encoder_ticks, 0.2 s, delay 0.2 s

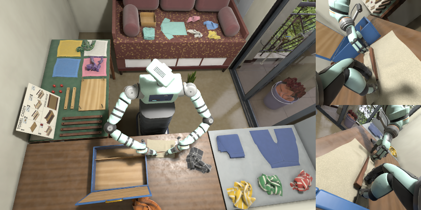R joints 63 48 -80 94 93 -39 -12, 461 -81 36, 0 0 -100, 26 96 0, 23, tips 13 22 104, 18 57 105, 4 58 105. L joints 51 43 -62 94 86 -54 -6, 463 74 35, 0 0 -100, -31 95 0, 23, tips 13 -22 104, 17 -58 105, 4 -57 105. Torso joints 260. Base. Camera 760 -206 1580, -44 13 -89, 10 99 9
2763,2598,1141,3121,3107,1602,1917,23,13,22,104,18,57,105,4,58,105,2623,2540,1346,3119,3029,1437,1976,23,13,-22,104,17,-58,105,4,-57,105,260,0,0,2048

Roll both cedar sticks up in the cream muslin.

2759,2620,1135,3177,3054,1605,1978,23,13,21,104,18,58,105,4,57,105,2610,2561,1344,3175,2997,1435,2022,23,13,-22,104,17,-57,105,4,-57,105,260,0,0,2048
